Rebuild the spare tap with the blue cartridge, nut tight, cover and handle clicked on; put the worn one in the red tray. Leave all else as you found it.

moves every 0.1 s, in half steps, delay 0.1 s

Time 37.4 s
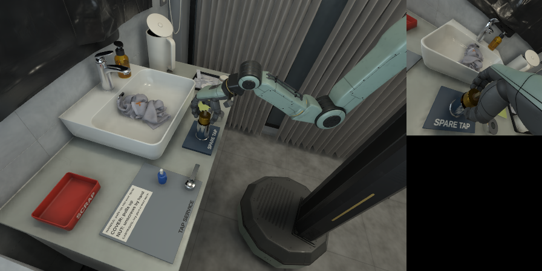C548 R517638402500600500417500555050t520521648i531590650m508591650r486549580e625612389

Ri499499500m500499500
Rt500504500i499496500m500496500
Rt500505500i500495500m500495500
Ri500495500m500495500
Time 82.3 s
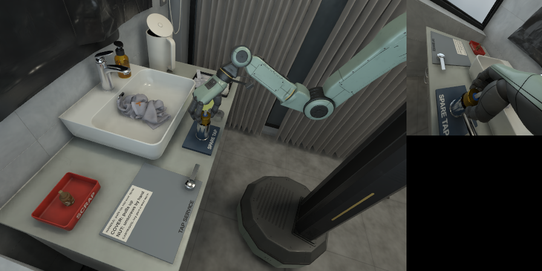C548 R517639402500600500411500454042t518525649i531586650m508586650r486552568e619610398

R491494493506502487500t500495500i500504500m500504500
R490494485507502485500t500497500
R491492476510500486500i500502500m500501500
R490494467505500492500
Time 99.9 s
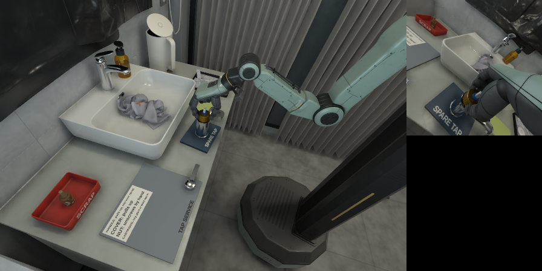C548 R516639405499600500403499526037t521527648i530584650m507584650r486552568e627612393

hold
hold
R503500501500528500500
R503500501500550500500
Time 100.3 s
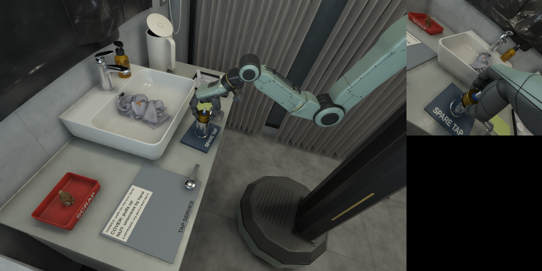C548 R516639405499600500406499535037t520527648i530583650m507584650r486552568e627612392

R503500501500536500500
hold
hold
R503500503501528497500
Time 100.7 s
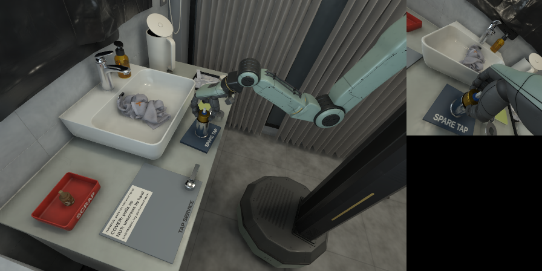C548 R516639405499600500413499549037t518527648i530583650m507584650r486552568e626612391

R503500501501550497500
R503500501500536500500
R503500501500514500500
Rt506537488i498482495
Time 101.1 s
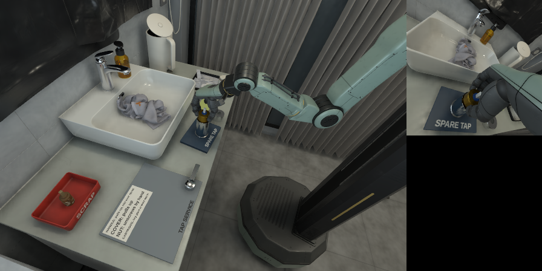C548 R516639405499600500427499569037t517527648i530583650m507584650r486552568e623611389

hold
R503500503499504498500
R503500503500516500500
R503500501500528500500
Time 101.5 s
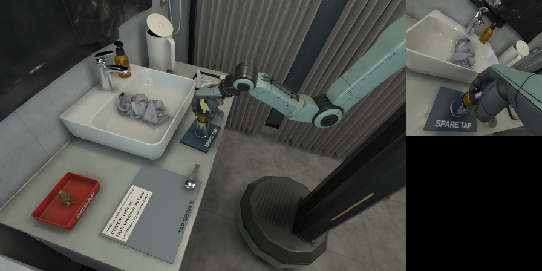C548 R516639405499600500431499572037t517527648i531583650m508584650r486552568e622611389

R503500501499522498500t507537488
hold
hold
R504500500500518500500
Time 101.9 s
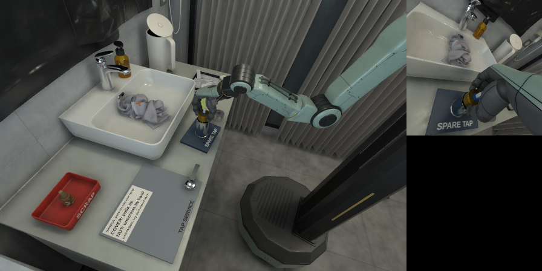C548 R516639405500600500437500578037t516527648i531583650m508585650r486552568e620610388

R504500500500530500500
R503500501499522498500t509537488
hold
hold
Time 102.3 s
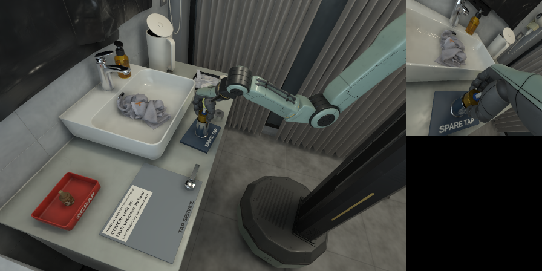C548 R516639405500600500449500586037t516528648i531582650m508585650r486552568e617609387

R504500500500518500500
R503500501500532500500
R503500501499524498500t511537488
hold
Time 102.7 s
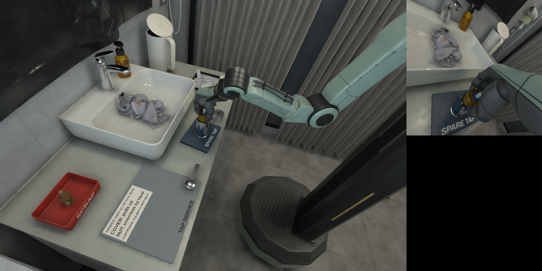C548 R516639405499600500461499592037t515528648i532582650m508585650r486552568e614608386

hold
R504500500500500500500t510528492i497487496m500484494
Rt503510498i499495499m500494498
Rt499500500i500501500m499500500
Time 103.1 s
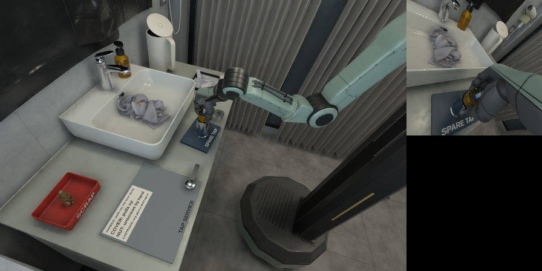C548 R516639405499600501460499592038t516527648i532583650m508585650r486552568e614608386

R502500499499502498500t499499500m499500500
Rm500501500
Rt500499500i499500500
Rt500497500i500502500m500502500
R502496499t501493500i499506500m500506500r500498503
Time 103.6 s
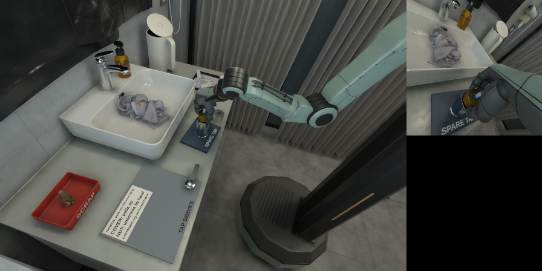C548 R516639405500600500460500592042t515525648i532585650m508587651r486552568e614608386

R502476499t503492500i499511500m500509499r500497507
R500454500500502500500t504492500i499512500m500510499r500497508
R499442503t503492500i500511500m500509499r500499507
R501442504499502503500t502492500i500508500m500507500r500499505
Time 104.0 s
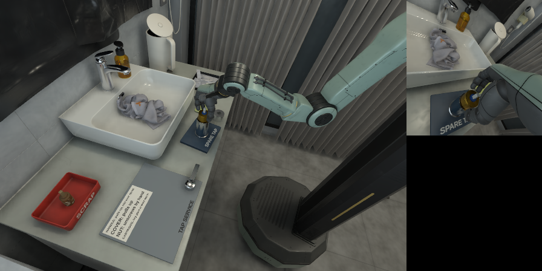C548 R516632405500600500461500592062t518516648i531597650m508598650r487549575e611607386

R513460517497502508500i500504500
R526478535493500515500r500500502
R539494553490498523500
R548506565487498528500
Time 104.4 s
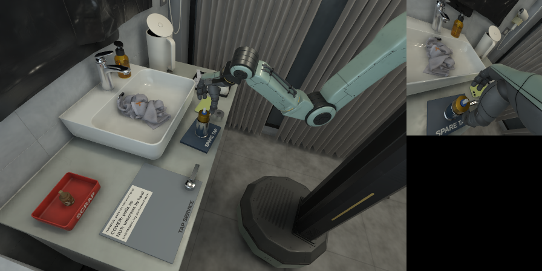C548 R520625410491600496461500592074t519510648i531603650m508603650r487548579e619610389

R551516568488498530500
R551524568488498530500
R548536565486498531500
R544548560487500533500
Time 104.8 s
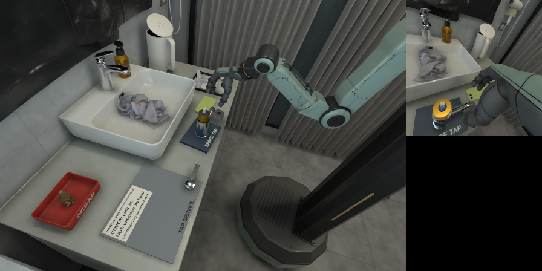C548 R530629425469594486459500591074t519509648i531603650m508603650r487549579e642615392

R539562552487500533500
R533574541486498531500
R523578528488498530500
R515578518489500528500
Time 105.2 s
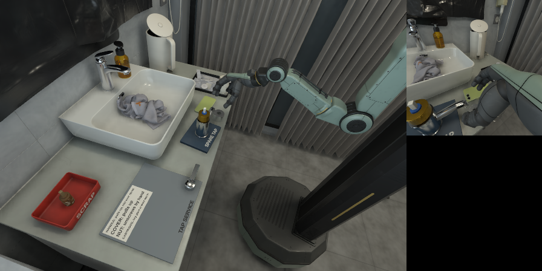C548 R537642435448581475458501591074t519509648i531603650m508603650r487549579e660615385

R508564510491500522500
R504546505493500515500
R503526501
hold
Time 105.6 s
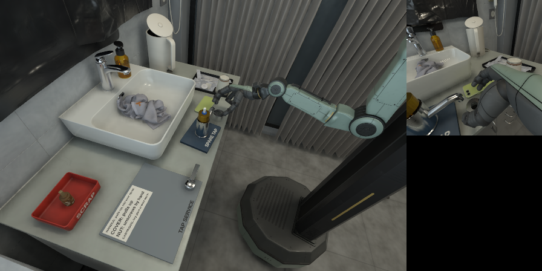C548 R538654437436571470457500590074t519509648i531603650m508603650r487549579e663614382

hold
R500500500500500500500
hold
hold
R501526497t500503500i500498500m500498500
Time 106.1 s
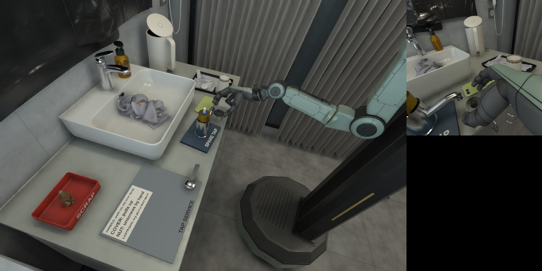C548 R538654437436571470457500590074t519509648i531603650m508603650r487549579e663614382

R503550497t500506500i500495500m500495500
R501552497t500506500
R500540500t500506500i500495500m500495500
R500522500t500504500i500495500m500495500
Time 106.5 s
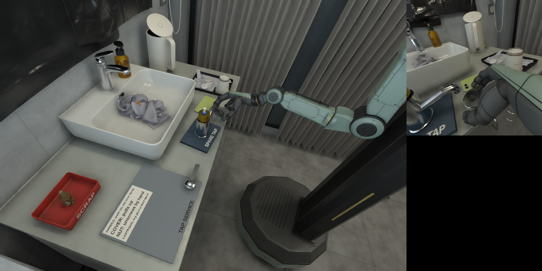C548 R539663436436571470457500590064t520515648i531598650m508598650r487549579e663615382

Rt500504500i500495500m500495500
R502500499t500504500i500495500m500495500
Rt500504500i500495500m500495500
Rt500503500i500495500m500495500
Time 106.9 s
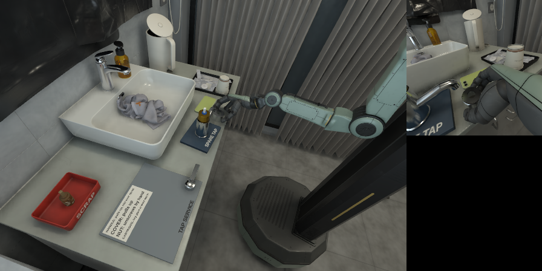C548 R539665436436571470457500590053t520520648i531592650m508592650r487549579e663615382

Rt500503500i500495500m500495500
Ri500498500m500498500
Rt501513498i499495499m500495498r500500498
Rt501523496i499490498m500491497r500500496
Rt502526495i499488498m500489497
